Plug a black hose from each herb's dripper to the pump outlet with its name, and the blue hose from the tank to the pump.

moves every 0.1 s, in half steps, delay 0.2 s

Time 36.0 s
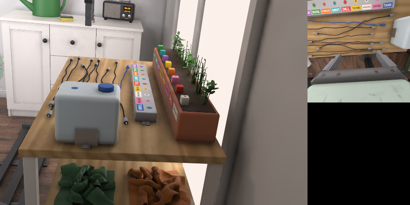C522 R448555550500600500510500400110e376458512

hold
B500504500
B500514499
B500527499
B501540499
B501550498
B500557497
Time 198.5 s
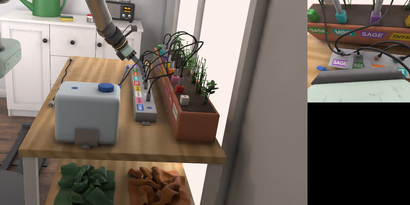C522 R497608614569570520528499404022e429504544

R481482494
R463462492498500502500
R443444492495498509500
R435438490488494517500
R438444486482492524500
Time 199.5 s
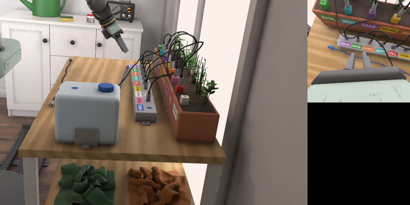C522 R475590603546588510538490408022e404474551

R465512415479490532500
R465512415479490532500
R466510417479490532500
R467510415479490532500
R468510417479490532500e509520465
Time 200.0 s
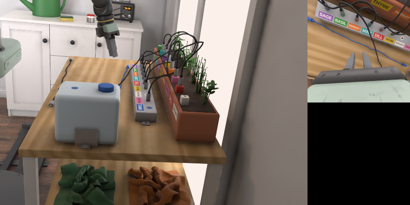C522 R465593580518598495550486415022e404477536

R468510417479490530500e509520471
R467510415477490530500e510518479
R467508415477490530500
R468508417479490532500
R468508417479490532500
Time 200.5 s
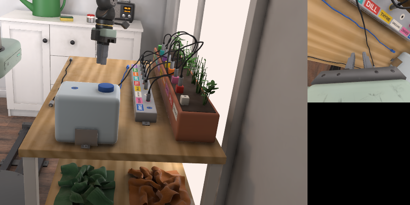C522 R456595559492597477561487422022e406482528

R470508417477490530500
R468510417477490530500e519524486
R468512417479490530500
R470518419479490530500
R471534429477488530500
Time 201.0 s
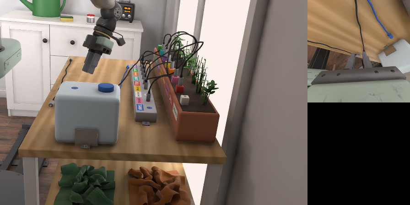C522 R446598533466583456572493431022e410487525

R476550442479490528500
R482558462486494521500e544562494
R488554479491496513500e535554492
R493540491
R498522496498498500500
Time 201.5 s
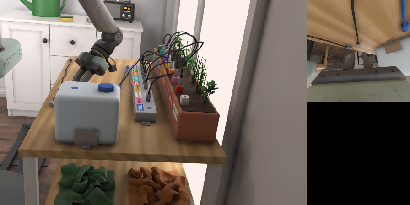C522 R440609520453566442578500437022e421501523

R500510498
hold
hold
hold
hold
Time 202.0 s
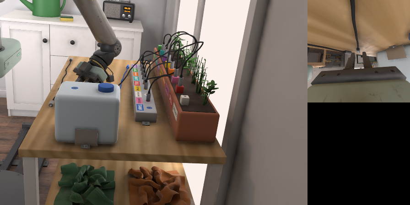C522 R440613519453565440579500438022e422504523

R491504491500502500500
R484510481
R480516476500502502500
R478520478
R484522483
R491518491
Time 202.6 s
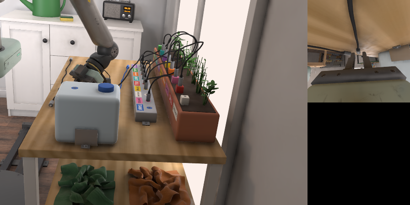C522 R436617515452565441578501437022e421504521

R498510496
hold
R500500500
hold
R500500500498500500477
hold
R500500500500500500500
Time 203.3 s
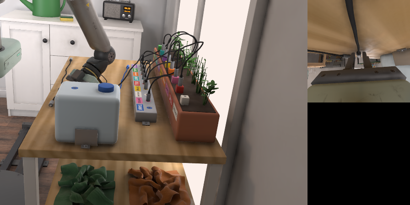C522 R435619514452565441578500437022e422506520

hold
R500496500
R504482504
R507464511e486476501
R515442529504502496500
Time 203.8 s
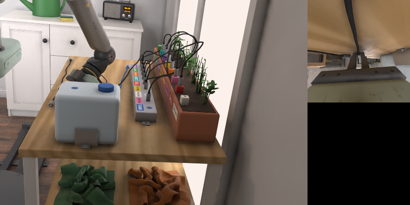C522 R435618514452564441578500437012e421505520

R523430546507504491500
R527438570513504485500
R531454589516506480500e480460522
R532466599516506478500e486470521
R534470601518506478500e488474523
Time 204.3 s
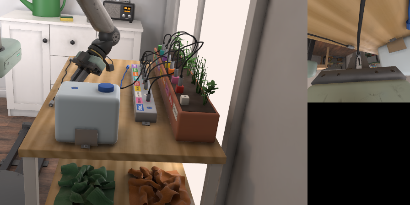C522 R440603526457573446576498435012e415492525

R534470603520506476500e488474523
R532470601520508476500e488476523
R532472601518508476500e490480525
R534472601518506476500e492484525
R532472603520506478500
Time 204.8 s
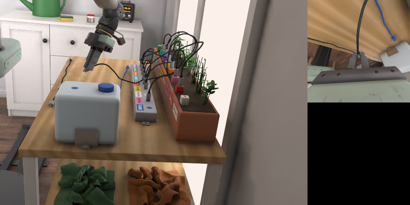C522 R450595554472588462571493430012e412486532

R532472601520506478500
R532472601518506476500
R532472601518506476500e499488526
R532472601520506476500e498492524
R530474598520506476500e499492528
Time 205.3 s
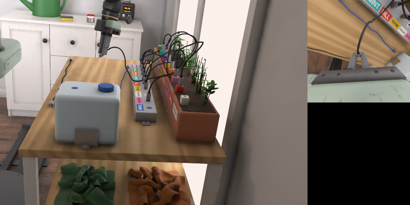C522 R459587582491597479564490424012e411482540

R530472600518506476500e499490534
R530472602518506476500e502492536
R530474602520506476500
R530472602520506476500
R530472600520506478500
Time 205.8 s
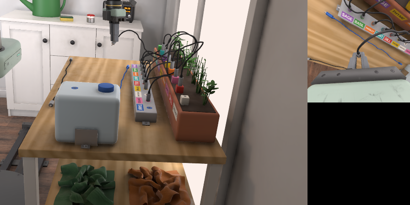C522 R468579613514599498556490418012e411480550

R530474600518506476500
R530474600518506476500e503502548
R534474599518506476500
R547482588518506476500
R560488576518506476500
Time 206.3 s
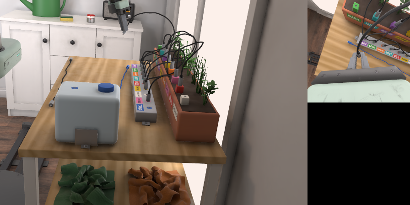C522 R476572638534593511550492414012e412480563

R576498553518506478500
R588506532518504478500e526530522
R594512515518504478500e528532515
R593518503516506478500e526532516
R584528500512506481500
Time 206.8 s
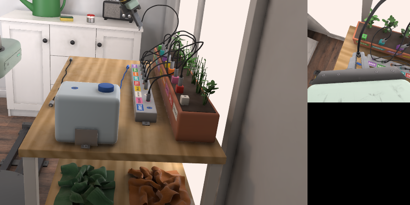C522 R496571653553582523544497410012e418487572

R572536501511504485500
R555542505507502491500
R537544504
R520536504500500498500
R510522503
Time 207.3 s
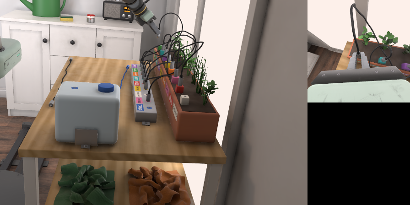C522 R515579655564572529541500409012e425497578

R506510499
hold
hold
hold
hold
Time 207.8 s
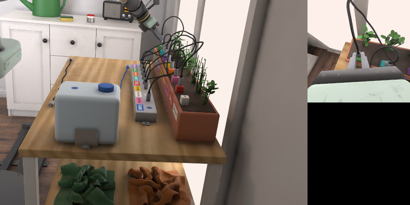C522 R517584655564571529541500409012e426499579

R500504498502500500500
R500508498
R500512498500500502500
R498514500
R500514500
R500516500
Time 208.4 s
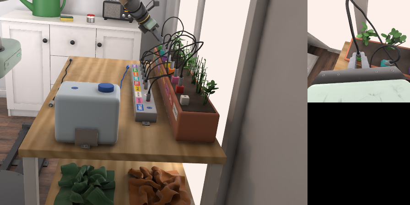C522 R517586655564571529541501409012e426500579

R500526500498500502500
R498534500499500506500
R498542498497500508500
R498550498
R498556498495500509500
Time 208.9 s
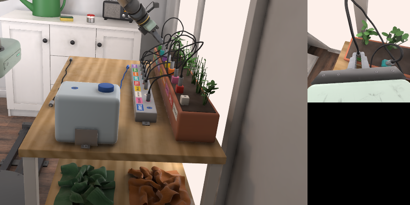C522 R517587655564571530541501409012e427501580

R498556498495500511500
R498538498
R498524498497502506500
R498512498498502504500e505506493
R498502498500500502500
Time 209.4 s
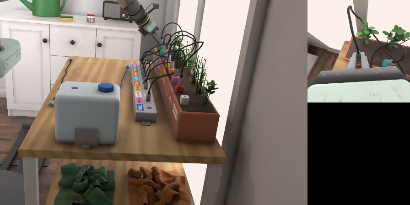C522 R517588655564571529541501409012e427501581

R498498498
R498496498
hold
hold
R498496498500500500510
hold
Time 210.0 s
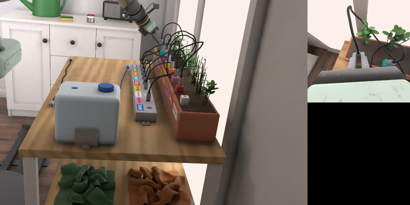C522 R517588655564571529541501409012e427501580

hold
hold
R494494497
R481480492
R461466488498500500500
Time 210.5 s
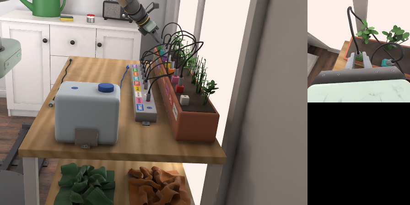C522 R517587655564571529541501409022e426500579

R436458486494498503500
R414458486489492507500
R399466490479486512500e461446472
R396480480473482515500e467456467
R401492458472482517500e468460461
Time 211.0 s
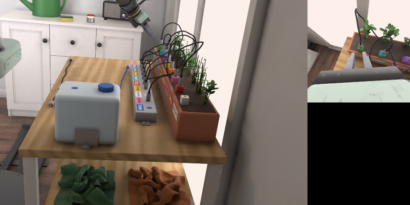C522 R497577652559576526546495411022e416485575

R415502434472482519500e471468453
R431512414472480519500e479476446
R444520403470480517500e483482445
R448522399470480517500e483486449
R450522398472480519500e483488451
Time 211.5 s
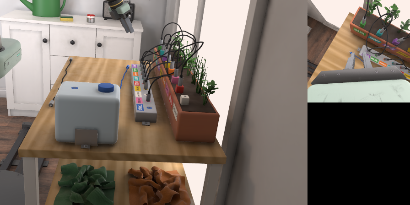C522 R477577636544588515561483423022e408476562

R450520398472482519500e482488456
R450520398470482517500e482488462
R450520398470480517500
R450520398472480517500
R450520400472482517500
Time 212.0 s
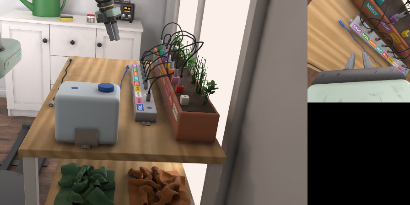C522 R463583608529596496577475441022e403472551

R450520400472482517500
R452520400470480517500e484494479
R450518400470480517500e486496481
R450518402472482517500e486494485
R450518400472482517500e489494489
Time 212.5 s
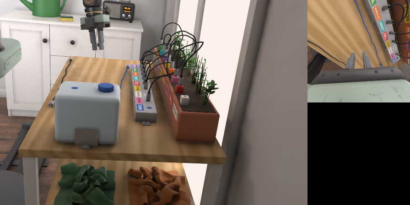C522 R449588581516595474590475464022e397470545

R452520400472482517500e493496491
R452520402471482515500e497500490
R452518402471482515500
R450518402472482517500
R450520402470482517500
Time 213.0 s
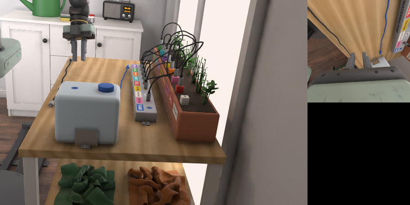C522 R435593554509587452598483487022e395469542

R457530410471482515500
R466548421473482515500e558548472
R476560440479486512500e575566468
R488564463487492507500e574570477
R496554482492496503500e559558486
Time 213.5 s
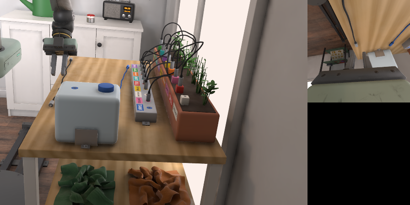C522 R424603529506573432600497506022e406478536

R501536492
R500516498
R500506500
hold
hold
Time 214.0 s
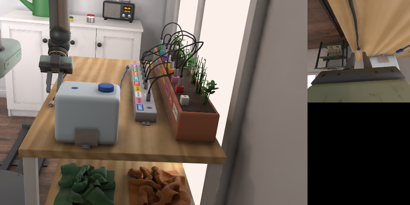C522 R423613526507570429600500509022e415487534

hold
hold
R501506486
R503512474502498500500
R505520465
R504524463
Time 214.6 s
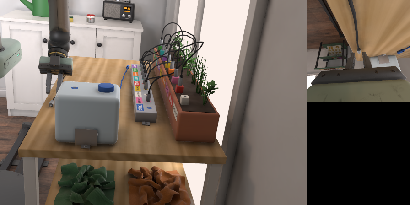C522 R423614523507571430600500510022e414488532

R503524474
R501520486
R502510496
hold
hold
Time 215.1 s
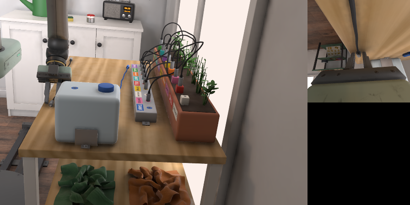C522 R424619517507571430600500510022e416492528

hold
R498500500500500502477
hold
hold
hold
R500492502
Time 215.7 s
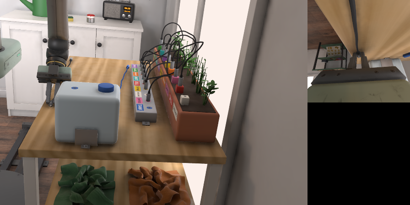C522 R424619517507571430600500510012e416492528

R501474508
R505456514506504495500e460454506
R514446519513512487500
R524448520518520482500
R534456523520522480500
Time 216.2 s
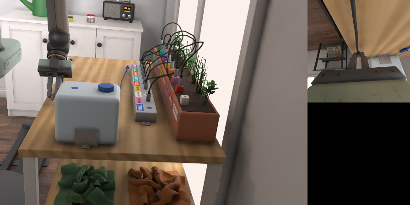C522 R425611520507574433600495506013e408483530

R542468520522522480500
R546478518522522480500
R548484517522524480500
R550488519522524480500
R550488517520522478500
